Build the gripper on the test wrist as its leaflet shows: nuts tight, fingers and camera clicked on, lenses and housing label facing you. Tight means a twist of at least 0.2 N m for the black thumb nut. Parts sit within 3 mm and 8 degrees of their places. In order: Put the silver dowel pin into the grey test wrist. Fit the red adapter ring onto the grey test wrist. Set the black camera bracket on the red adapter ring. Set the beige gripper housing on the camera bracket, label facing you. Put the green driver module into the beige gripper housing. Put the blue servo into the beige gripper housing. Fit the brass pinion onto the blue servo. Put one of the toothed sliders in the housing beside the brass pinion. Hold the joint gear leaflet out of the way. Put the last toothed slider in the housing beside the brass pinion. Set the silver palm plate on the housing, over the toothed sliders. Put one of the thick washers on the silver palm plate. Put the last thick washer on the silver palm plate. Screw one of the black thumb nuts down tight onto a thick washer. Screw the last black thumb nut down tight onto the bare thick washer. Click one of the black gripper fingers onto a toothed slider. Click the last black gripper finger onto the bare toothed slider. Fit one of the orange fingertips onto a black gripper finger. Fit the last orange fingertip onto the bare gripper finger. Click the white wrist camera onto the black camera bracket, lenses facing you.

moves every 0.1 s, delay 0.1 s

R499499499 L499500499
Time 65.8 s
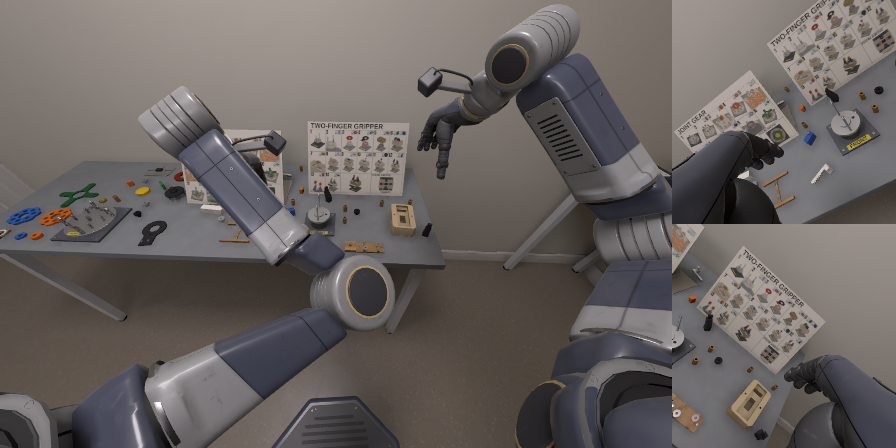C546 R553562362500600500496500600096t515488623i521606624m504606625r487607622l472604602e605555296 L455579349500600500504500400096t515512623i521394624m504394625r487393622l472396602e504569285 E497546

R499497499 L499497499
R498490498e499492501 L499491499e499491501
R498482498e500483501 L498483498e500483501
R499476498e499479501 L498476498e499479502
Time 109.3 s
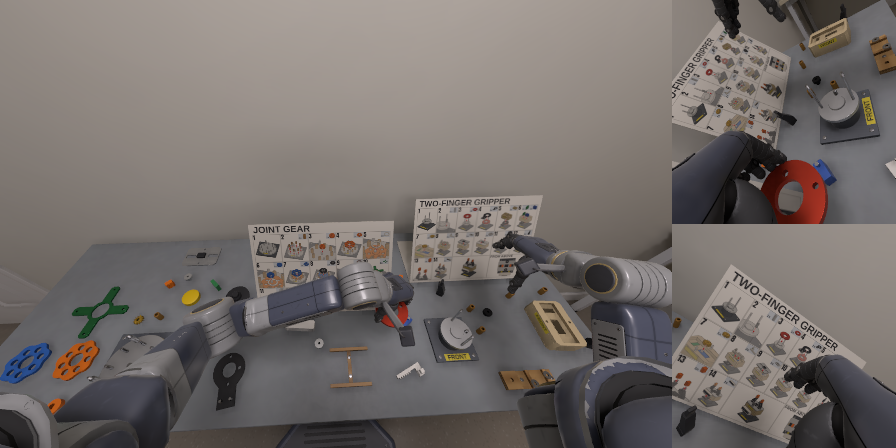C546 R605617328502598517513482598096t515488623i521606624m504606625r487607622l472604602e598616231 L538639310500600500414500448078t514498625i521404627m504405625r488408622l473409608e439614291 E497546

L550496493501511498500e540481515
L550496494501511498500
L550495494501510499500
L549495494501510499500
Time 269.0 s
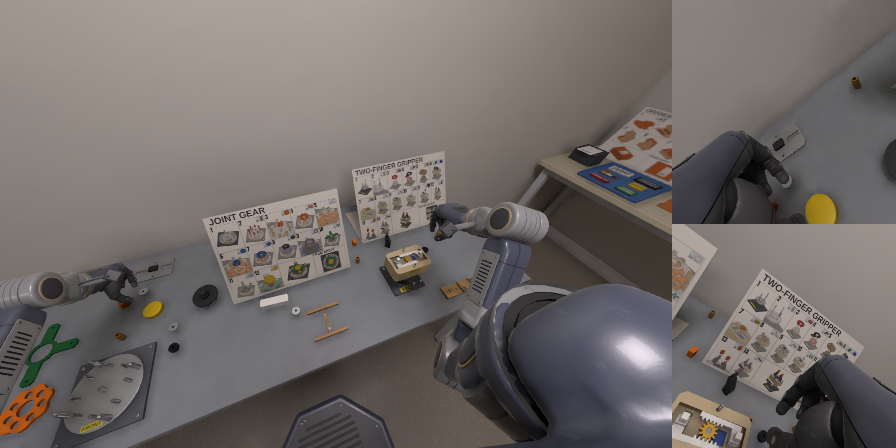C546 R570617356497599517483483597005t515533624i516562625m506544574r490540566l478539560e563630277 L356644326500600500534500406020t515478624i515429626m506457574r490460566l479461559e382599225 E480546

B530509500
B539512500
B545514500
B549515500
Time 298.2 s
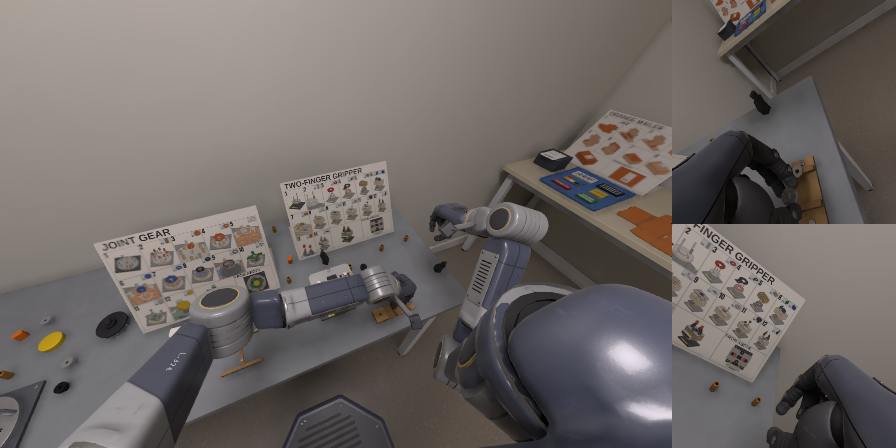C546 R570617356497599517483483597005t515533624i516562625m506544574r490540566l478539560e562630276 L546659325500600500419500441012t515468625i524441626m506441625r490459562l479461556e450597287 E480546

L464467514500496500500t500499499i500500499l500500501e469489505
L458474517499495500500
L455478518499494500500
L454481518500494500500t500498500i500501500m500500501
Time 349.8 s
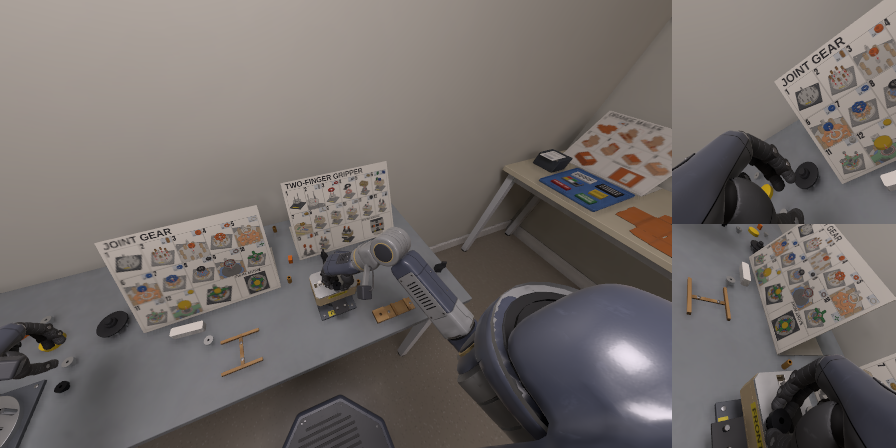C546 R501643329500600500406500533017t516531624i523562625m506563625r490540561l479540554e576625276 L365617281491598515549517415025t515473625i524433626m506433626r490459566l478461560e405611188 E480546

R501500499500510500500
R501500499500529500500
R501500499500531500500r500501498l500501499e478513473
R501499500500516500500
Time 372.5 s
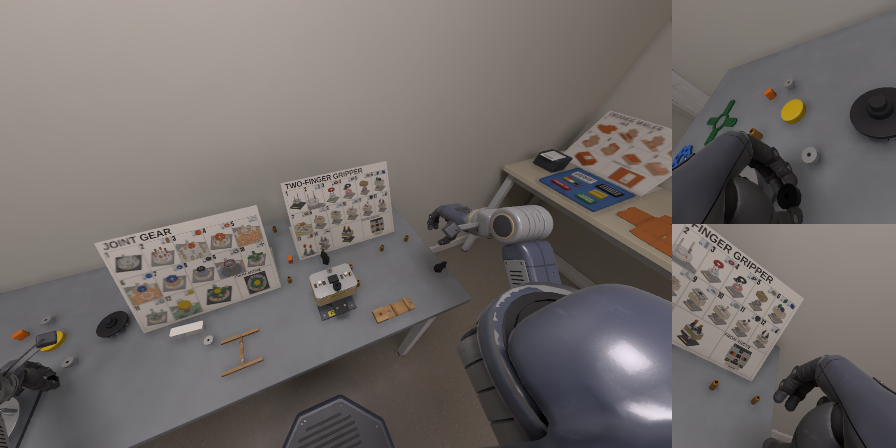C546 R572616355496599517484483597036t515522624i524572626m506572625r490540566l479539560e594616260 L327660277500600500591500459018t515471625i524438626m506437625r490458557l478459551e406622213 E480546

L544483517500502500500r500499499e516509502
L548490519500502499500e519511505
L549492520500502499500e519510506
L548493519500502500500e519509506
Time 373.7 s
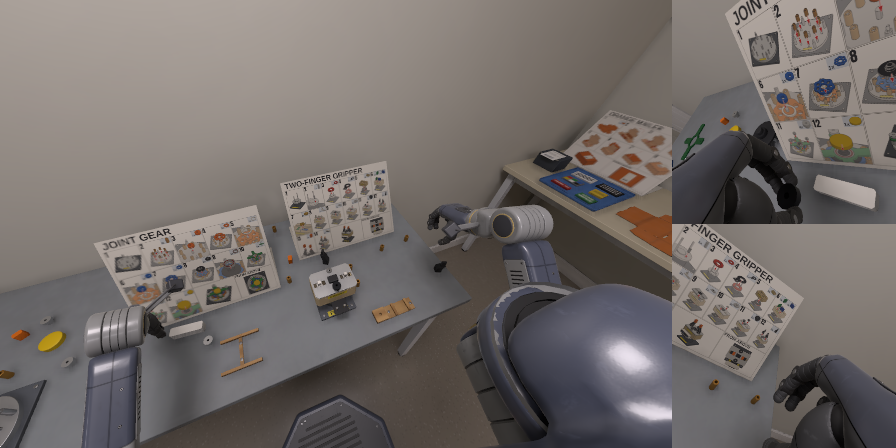C546 R572616355496599517484483597036t515522624i524572626m506572625r490540566l479539560e593616260 L389647302499600501587501451018t515471624i524438626m506437625r490457556l478458551e426631219 E480546

L547492519500502500500
L547492518500503500500e484494521
L547493518500503499500e483492526
L547493518500502499500e486491532
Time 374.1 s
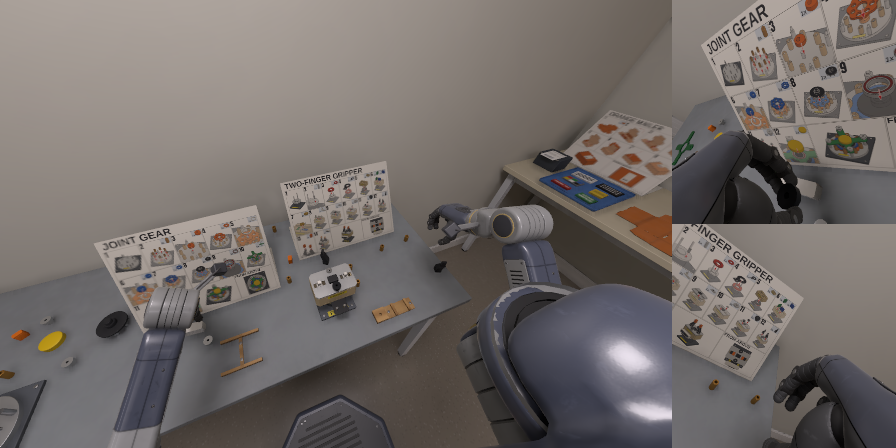C546 R572617355496599517484483597036t515522624i524572626m506572625r490540566l479539560e593616260 L410644311499600501585501448018t515471624i524438626m506437625r490457556l478458551e421630226 E480546

L547493518500502499500
L547493518500502499500
L547492518500502500500
L547492518500503500500
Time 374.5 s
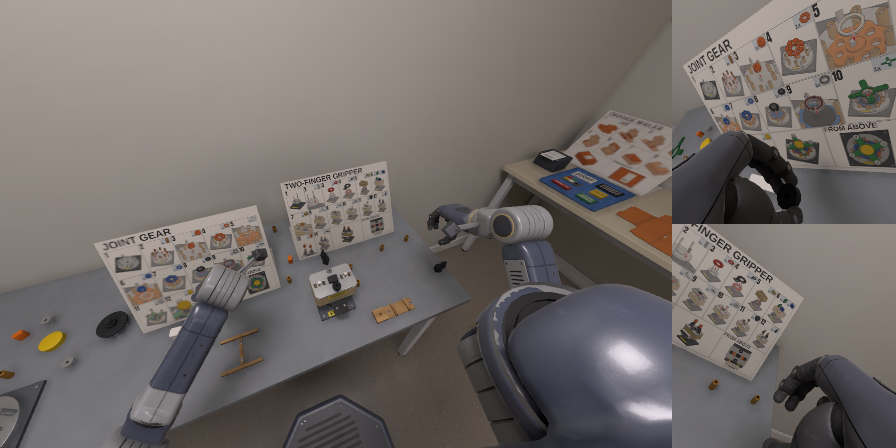C546 R572617355496599517484483597036t515522624i524572626m506572625r490540566l479539560e593616260 L431641319500600500584500445018t515471624i524438626m506437625r490457556l478458551e418626242 E480546

L547493518500503499500e509486541
L547493518500502499500e514484541
L547492518500502500500e520484538
L547492518500503500500e524484535
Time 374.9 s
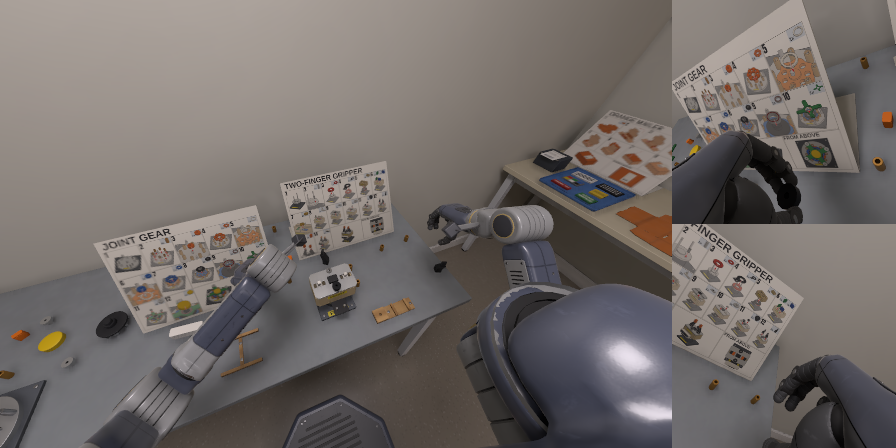C546 R572617355496599517484483597036t515522624i524572626m506572625r490540566l479539560e593616260 L452638328500600500582500443018t515471624i524438626m506437625r490457556l478458551e422620260 E480546

L547492518500503499500t501488497e527483532
L547492518501502499500e530482529
L546492518501502499500e532481526
L545493518500503499500e534481523
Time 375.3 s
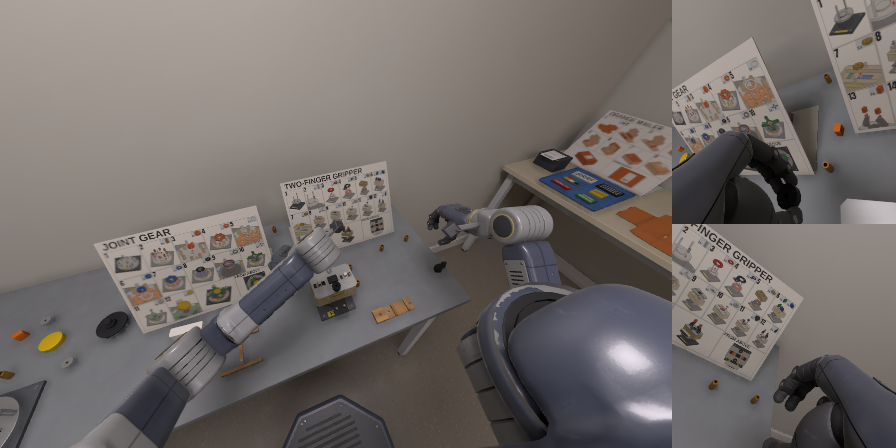C546 R572617355496599517484483597036t515522624i524572626m506572625r490540566l479539560e593616260 L473635336500600500580500440018t515471624i524438625m506437625r490457556l478458551e434612275 E480546

L545493517e535479521
L539496514501502500500
L528501510
L516506506
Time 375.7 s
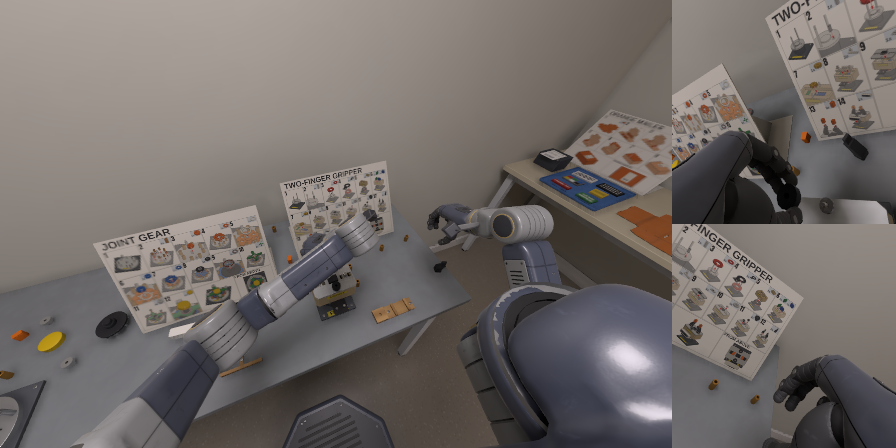C546 R571617355496599517484483597036t515522624i524572626m506572625r490540566l479539560e593616260 L491633343500600500578500437018t515471624i524438625m506437625r490457556l478458551e449603283 E480546

L506509502
L501508499
hold
L499500499
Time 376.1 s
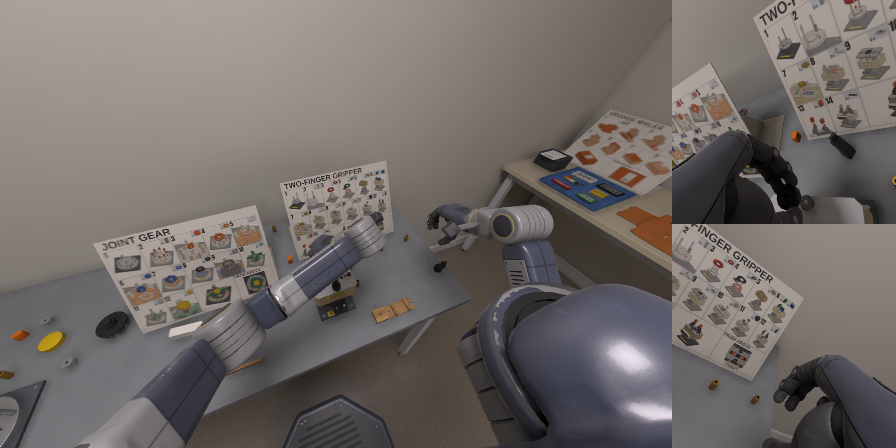C546 R571616355496599517484483597036t515522624i524572626m506572625r490540566l479539560e593616260 L495636345500600500578500437018t515471624i524438625m506437625r490457556l478458551e453603283 E480546

hold
hold
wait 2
L498499498
hold
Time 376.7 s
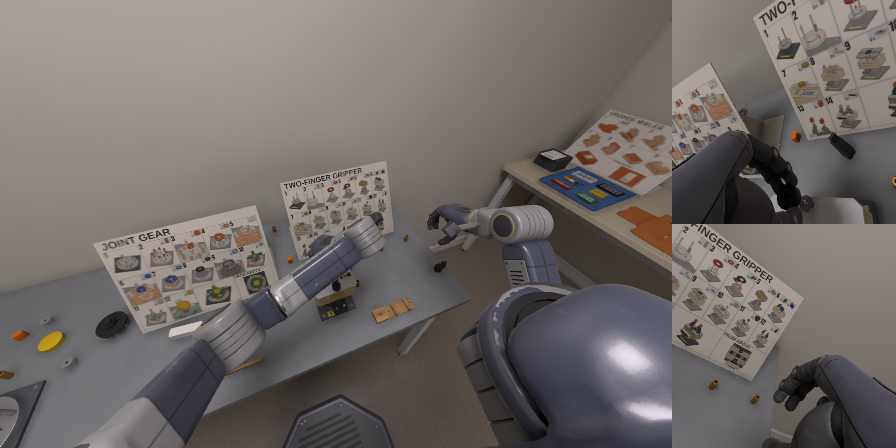C546 R571616355496599517484483597036t515522624i524572626m506572625r490540566l479539560e593616260 L495636345500600500578500437018t515471624i524438625m506437625r490457556l478458551e453603283 E480546

hold
hold
L500503499
L499506499501498499500
L499508499501497499500
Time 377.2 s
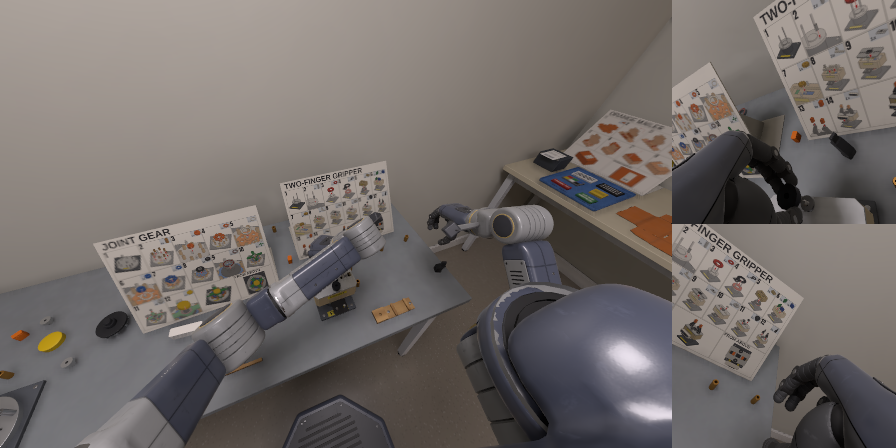C546 R571616355496599517484483597036t515522624i524572626m506572625r490540566l479539560e593616260 L494637345500600500578500437018t515471624i524438625m506437625r490457556l478458551e453603283 E480546

L499508499500497500500
L499507498500498500500
L499505498
L499504499
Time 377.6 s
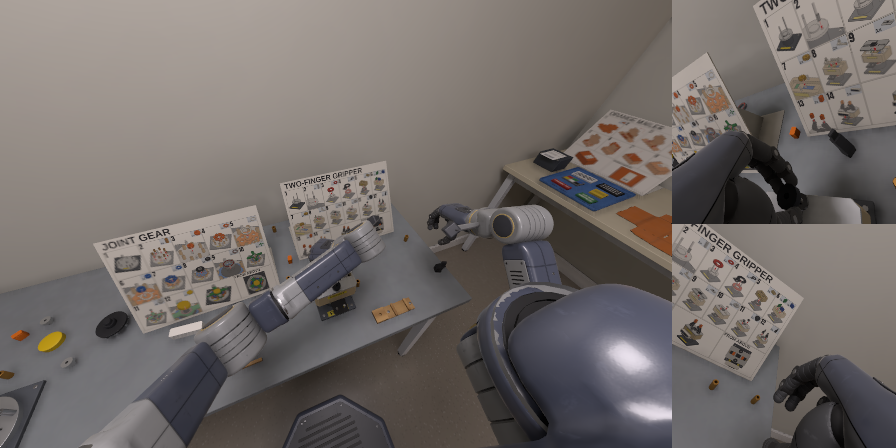C546 R571616355496599517484483597036t515522624i524572626m506572625r490540566l479539560e593616260 L494641345501600501580500440018t515471624i524438625m506437625r490457556l478458551e453604282 E480546

L499503499
hold
hold
L499500499
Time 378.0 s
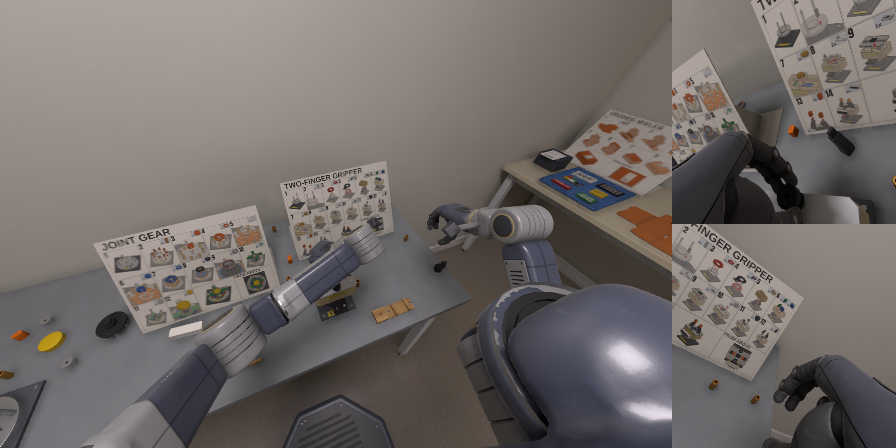C546 R571616355496599517484483597036t515522624i524572626m506572625r490540566l479539560e593616260 L494642345501600501580500440018t515471624i524438625m506438625r490457556l478458551e453605282 E480546

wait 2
L499500499500520500500
L499500499500540500500e462514490
L499500498500547499500
L500501498500548499500
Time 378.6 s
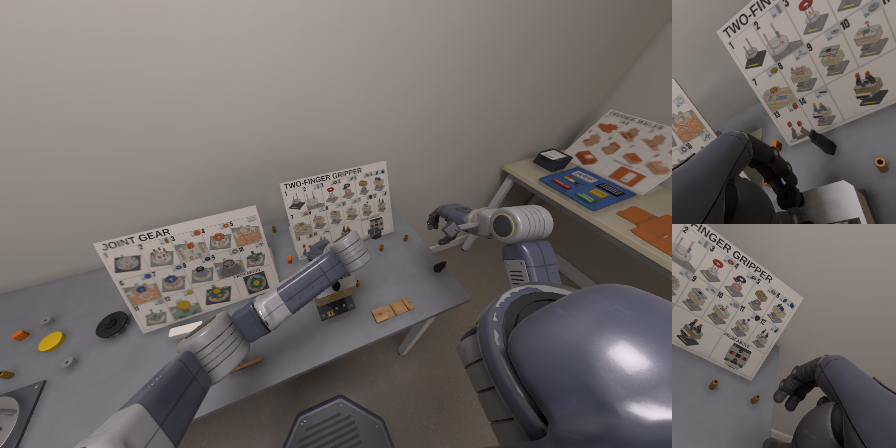C546 R571616355496599517484483597036t515522624i524572626m506572625r490540566l479539560e593616260 L494642345501600500552500415018t515471624i524438625m506438625r490457556l478458551e445608280 E480546

L500500498501549500500e461507486
L500500498501549500500
L500501498500548499500
L500500498500548499500
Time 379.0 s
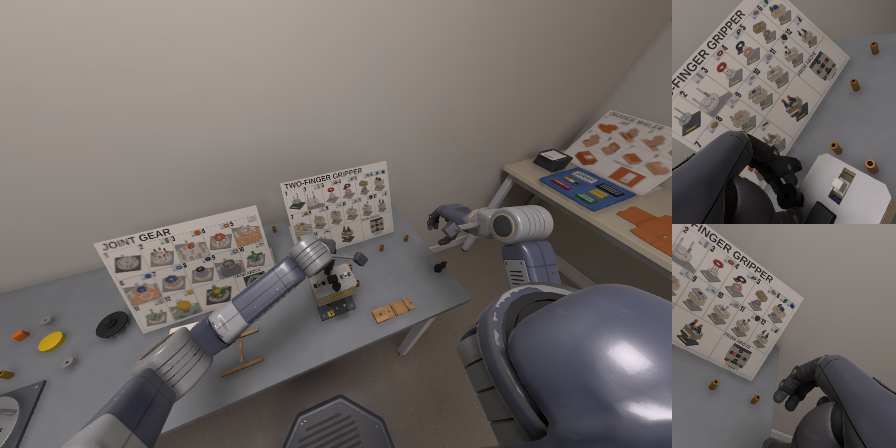C546 R572617355496599517484483597036t515522624i524572626m506572625r490540566l479539560e593616260 L494642345501600500481500402018t515471624i524438625m506438625r490457556l478458551e429612274 E480546

L500500497500548500500
L500500498500545500500
L500500498500528499500
L500500498500510498500e497495503
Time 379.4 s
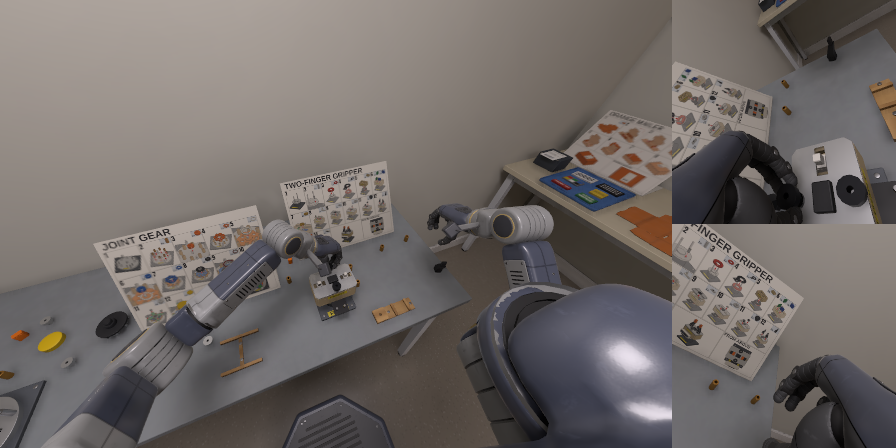C546 R572617355496599517484483597036t515522624i524572626m506572625r490540566l479539560e593616260 L494642345500600499424499435018t515471624i524438625m506438625r490457556l478458551e421607274 E480546

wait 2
L500500498t501490498i499506499m500503499
Lt500497500i500502500m500501500
Lt500501500i500499500m500499500
Lt500502500i500498500m500498500
Lt500503500i500496500m500497500
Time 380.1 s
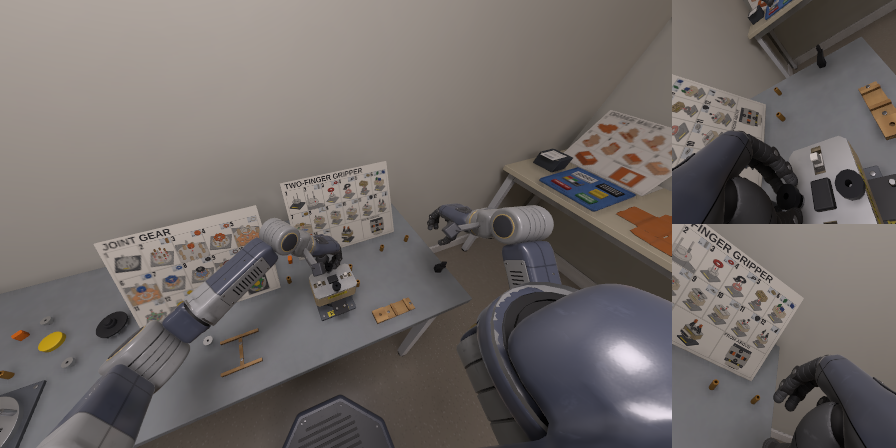C546 R572617355496599517484483597036t515522624i524572626m506572625r490540566l479539560e593616260 L494642345502600499422501438020t514472625i524438626m506437625r490457556l478458551e420606275 E480546

Lt500504500i500495500m500496500
Lt501510500i500488500m500488500r500501504l500502504
Lm500490500l500501503
Lr500502507l501502506
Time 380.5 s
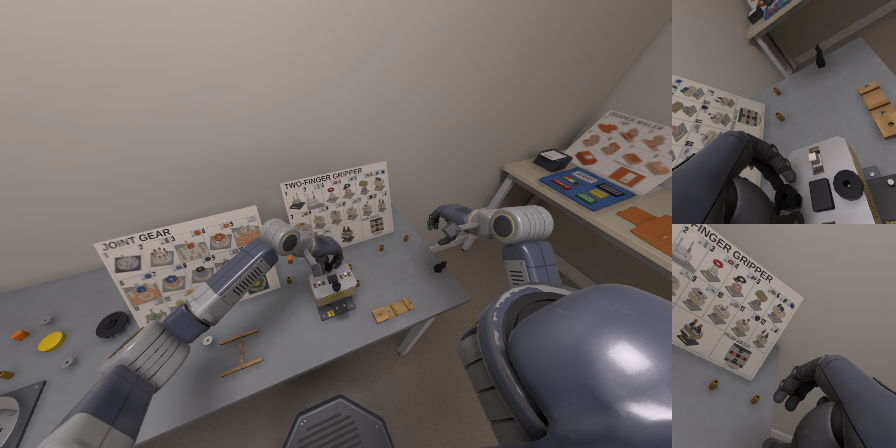C546 R572617355496599517484483597036t515522624i524572626m506572625r490540566l479539560e593616260 L495643344501600499422500438031t514477625i524431626m506431625r490458556l478459551e420606275 E480546

Lr500501504l500500503
Ll500500503
Lr500500502l500500502
hold
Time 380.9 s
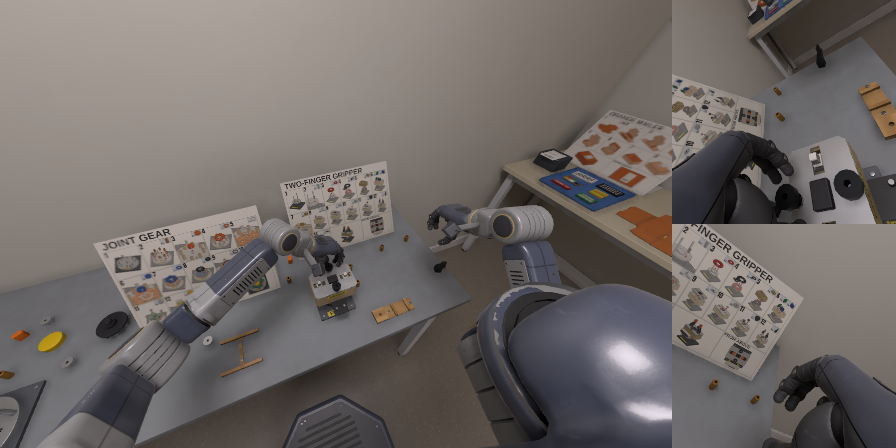C546 R572617355496599517484483597036t515522624i524572626m506572625r490540566l479539560e593616260 L494643345502600499422500438044t515483625i524424626m506424625r490459563l478460558e420606275 E480546

Lr500500502
Lt500499500r500500502l500500501
L503497498503500498500
L506495497506500495500
L507496496506500494500l501501501
L505496498505500495500
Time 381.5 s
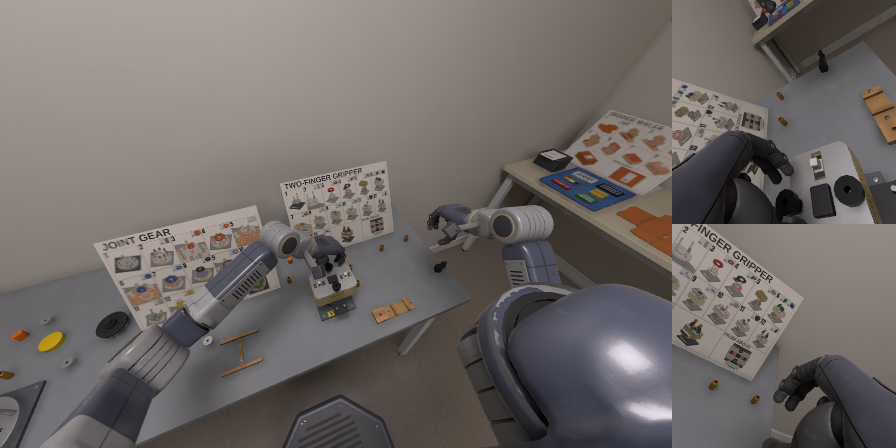C546 R572617355496599517484483597036t515522624i524572626m506572625r490540566l479539560e593616260 L496642344505600503422506438044t515483625i524424626m506424625r490459565l478460559e419608273 E480546

L500497503
L495499508501499499500
L494500513500495500500
L496499516500492500500
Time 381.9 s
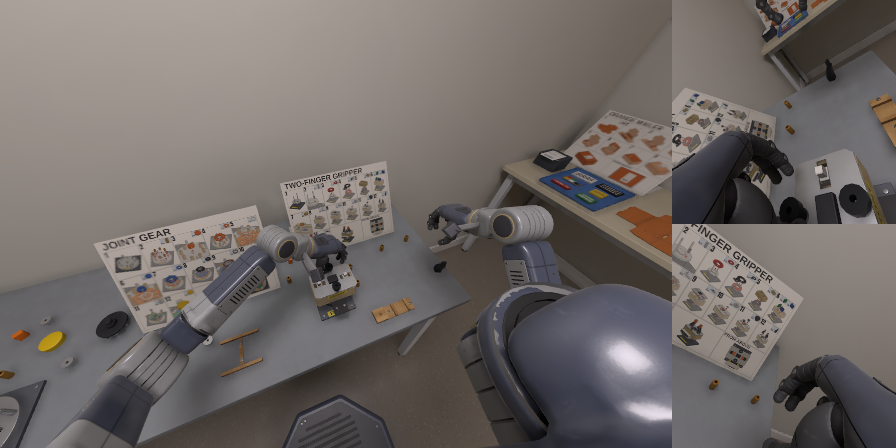C546 R572617355496599517484483597036t515522624i524572626m506572625r490540566l479539560e593616260 L497641346510599508423512438044t516483625i524424626m506424625r490459566l479461560e419610272 E480546

L502499517500490500500t498497499
L509499514500489500500t499496499
L514499508501489500500t500494499
L516499500501489500500t503493500
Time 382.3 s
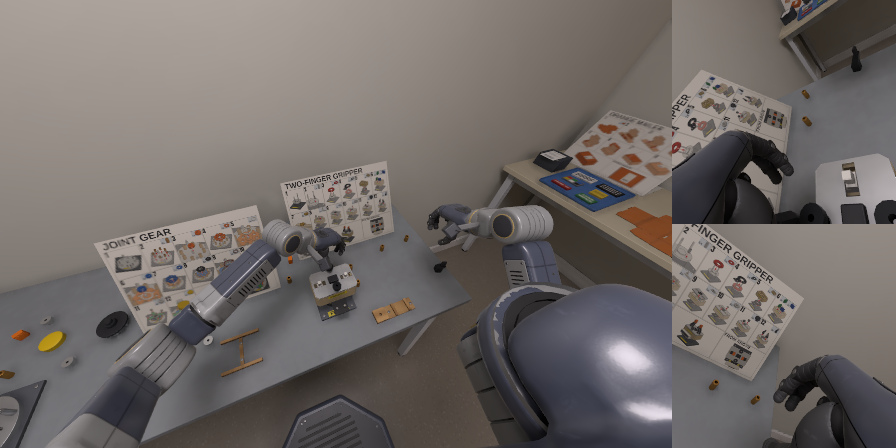C546 R572617355496599517484483597036t515522624i524572626m506572625r490540566l479539560e593616260 L497641353508599508432511427048t512487624i524424626m506424625r490459566l479461560e423608275 E480546

L513500491500490500500t505494500
L508500483500490500500t507497501
L499501480500489500500t507501501
L490501482500489500500t505505501
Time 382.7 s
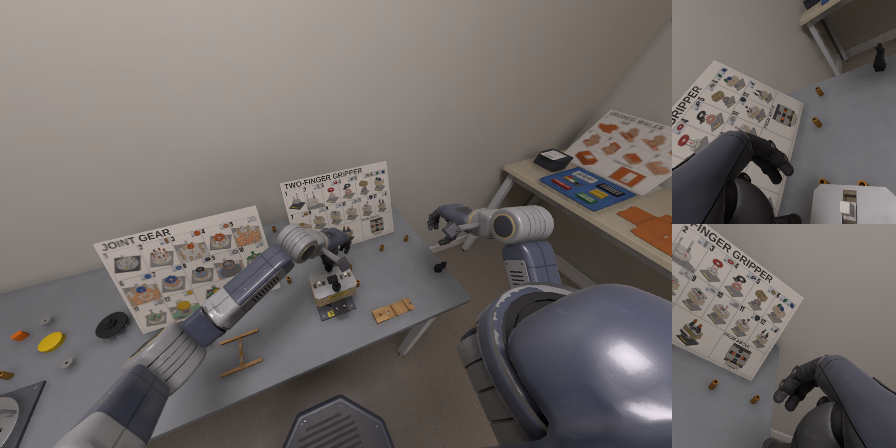C546 R572617355496599517484483597036t515522624i524572626m506572625r490540566l479539560e593616259 L502641352507599510444512418036t513475623i524424626m506424625r490459566l479461560e426610274 E480546

L483501488500489500500t502509501e494509488
L479501495500489500500t499510501e494505491
L481501505500489500500t496510501e498502497
L484500512500489500500t493507500
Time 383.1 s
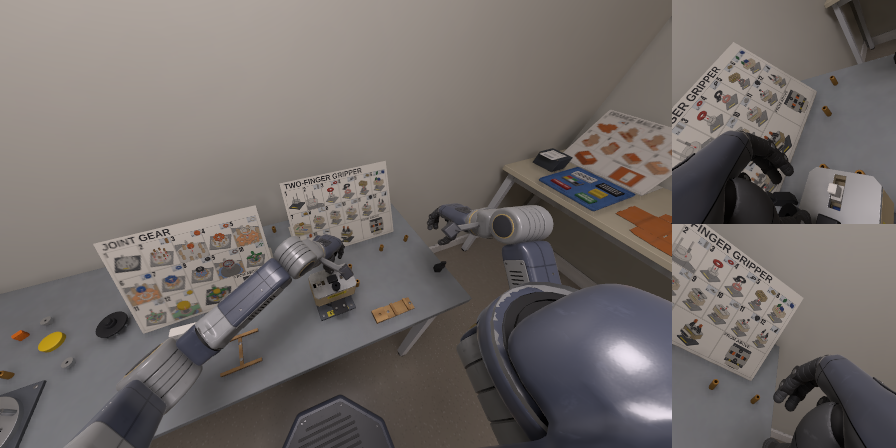C546 R571617355496599517484483597036t515522624i524572626m506572625r490540566l479539560e593616260 L496641347506599511459512410041t522480624i524424626m506424625r490459566l479461560e424614270 E480546

L492499517500489500500t493501500
L501499517500490501500t495498500
L508500512500490501500t498496500
L513499507501489500500t501493500
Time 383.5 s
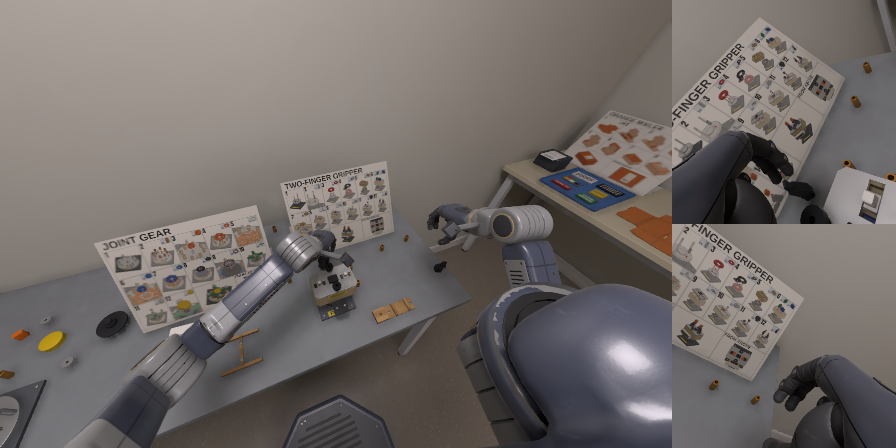C546 R572617355496599517483483597036t515522624i524572626m506572625r490540566l479539560e593616260 L493641354503599511474512404051t512490625i524424626m506424625r490459566l479461560e427612272 E480546

L514499498501489499500t505492500
L513499489500490499500t509494500
L508500481500490500500t510500500
L501501478500489500500t509505501
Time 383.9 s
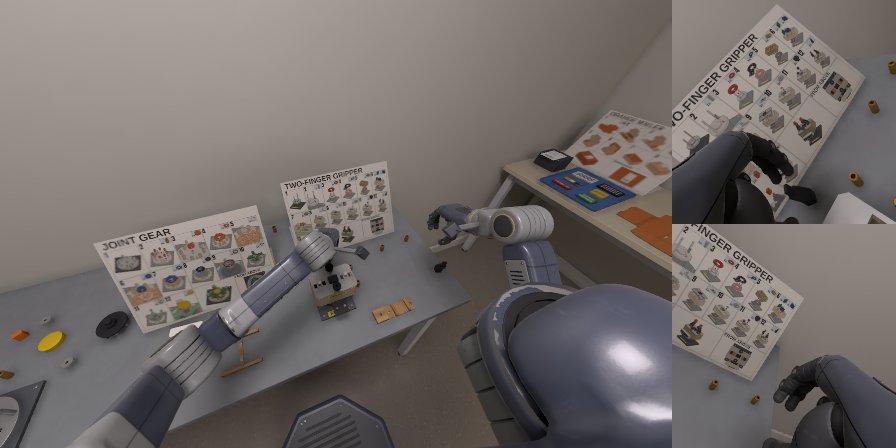C546 R572617355496599517484483597036t515522624i524572626m506572625r490540566l479539560e593616260 L497640355502599512490512401037t510476623i524424626m506424625r490459566l479461560e433612275 E480546

L492502479500489500500t505511502
L485501484500489501500t500513502
L480502494499489501500t496513501e497501498
L480501504499489500500t494508500
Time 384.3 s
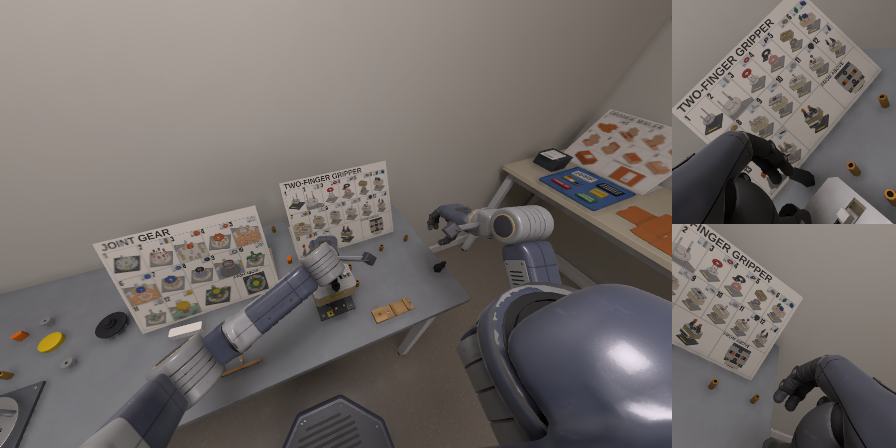C546 R571616355496599517484483597036t515522624i524572626m506572625r490540566l479539560e592616260 L495641348499599513506513401041t522481624i524424626m506424625r490459566l479461560e434615272 E480546

L486500512500490500500t494503500
L493499515500490500500t496499500
L500498515500489500500t498495500
L507499512501489500500t501491500
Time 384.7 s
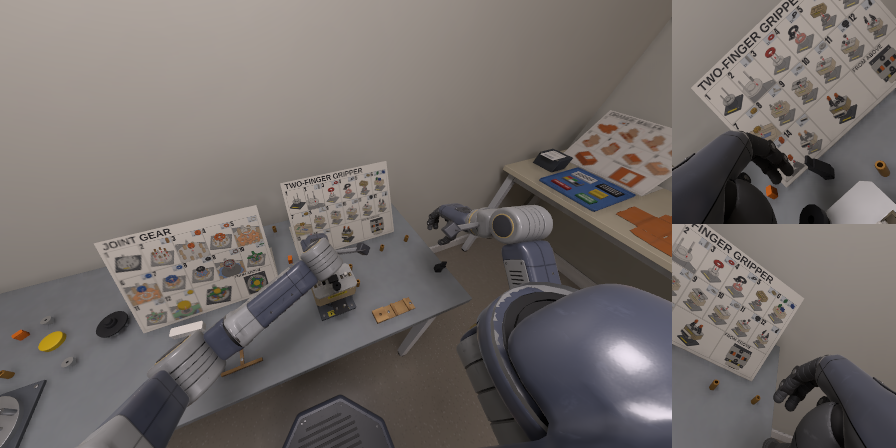C546 R571617355496599517483483597036t515522624i524572626m506572625r490540566l479539560e593616260 L489641352497599511522512403054t513493624i524424626m506424625r490459566l479461560e435613274 E480546

L513499505501490500500t505490500
L517499496500490500500t510491501
L515500487500489500500t511497501
L510501481500489500500t510504502
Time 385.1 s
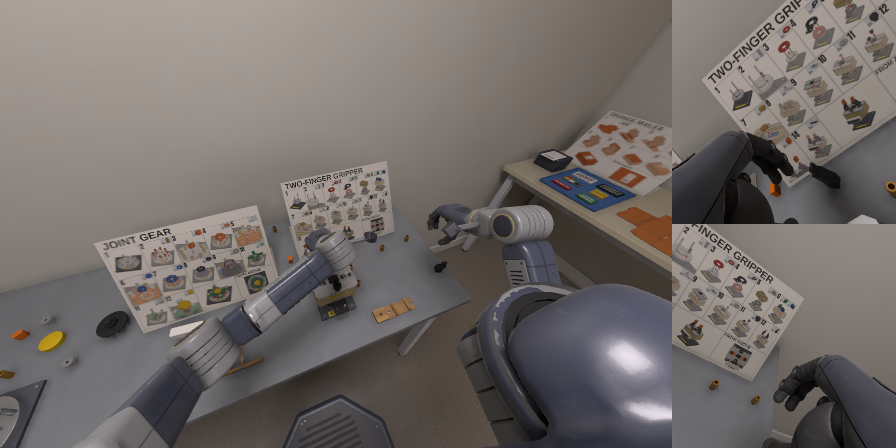C546 R572617355496599517484483597036t515522624i524572626m506572625r490540566l479539560e594616260 L492641355495599511538512408037t509476623i524424626m506424625r490459566l479461560e443610278 E480546

L502502478500489500500t506509502
L493501478500490500500t500513502
L485501485500490500500t496512501
L480501493500489500500t493509500
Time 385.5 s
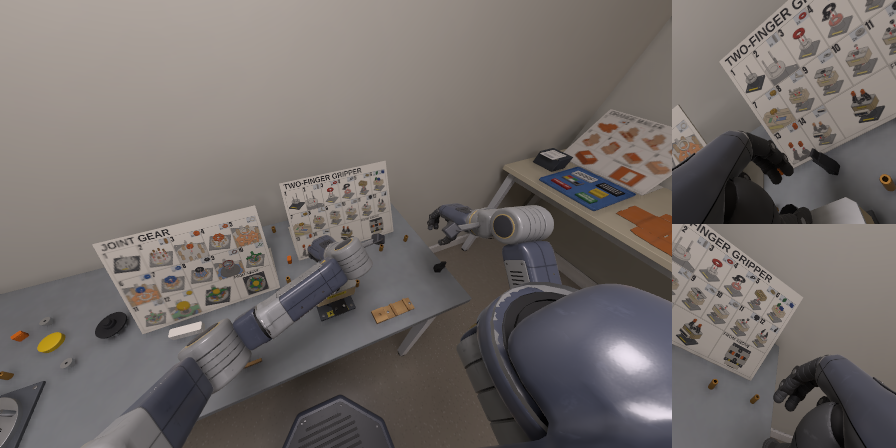C546 R571617355496599517484483597036t515522624i524572626m506572625r490540566l479539560e592616260 L493641348494599511552512415040t524479625i524424626m506424625r490459566l479461560e445611277 E480546

L480500502499489500500t492503499
L483500510499489500500t492498499
L491499514500490500500t495493499
L500499514501490500500t500492500
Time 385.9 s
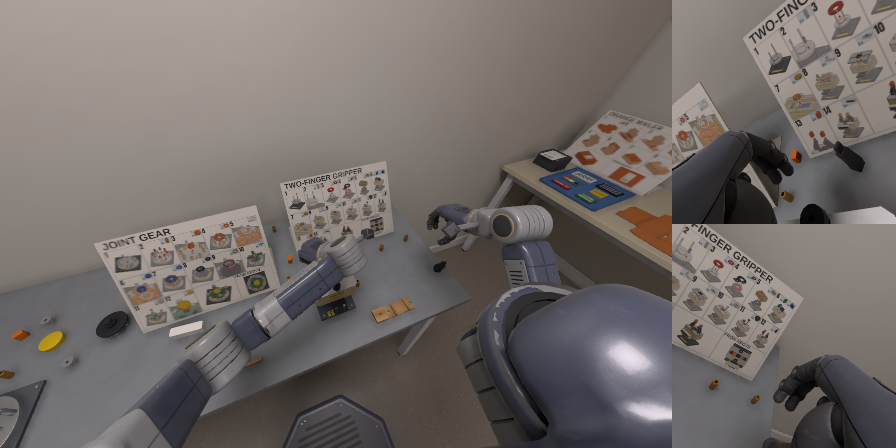C546 R571616355496599517484483597036t515522624i524572626m506572625r490540566l479539560e593616260 L486641349492599509565511425053t513492624i524424626m506424625r490459566l479461560e446611278 E480546

L508499510501489500500t504491500
L514499504500489500500t509492501
L518500495500490500500t510498501
L517501487501490500500t509504501e519492504
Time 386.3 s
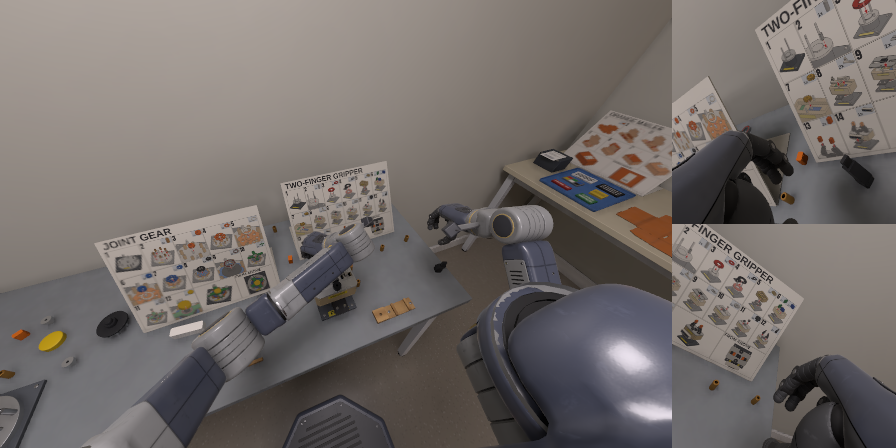C546 R572617355496599517484483597036t515522624i524572626m506572625r490540566l479539560e593616260 L488641353491599507577512437038t509477623i524424626m506424625r490459566l479461560e454605282 E480546

L511501481500489500500t506509502
L504500477499490500500t501513502
L500500479499494500500t496513502
L497501485t493510501
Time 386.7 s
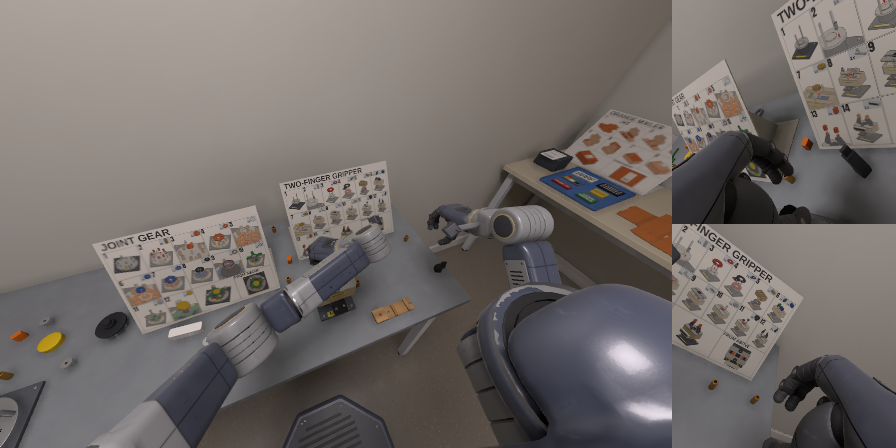C546 R571617354496599517484483597036t515522624i524572626m506572625r490540566l479539560e593616259 L492641347490599506586512450039t523478624i524424626m506424625r490459566l479461560e459604281 E480546

L497500492t494503500
L499500497t497498500
Lt498496499
hold
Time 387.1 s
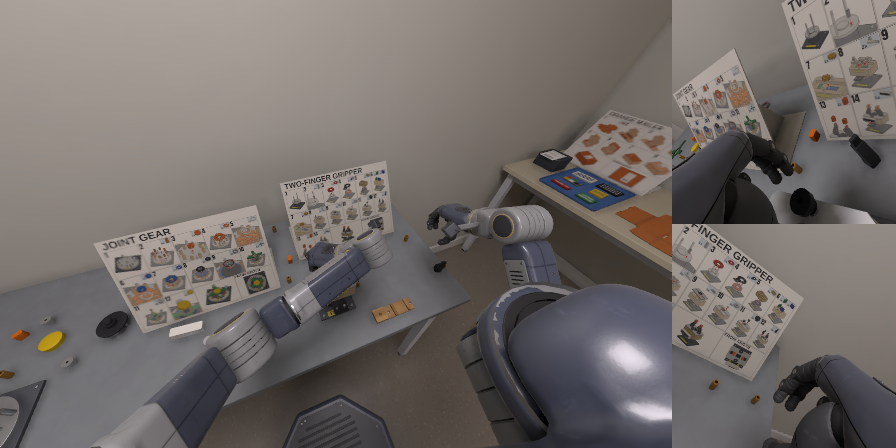C546 R571616355496599517484483597036t515522624i524572626m506572625r490540566l479539560e593616260 L491641344490599506586512451047t515486625i524424626m506424625r490459566l479461560e459606281 E480546

hold
hold
L502499507
L505499514
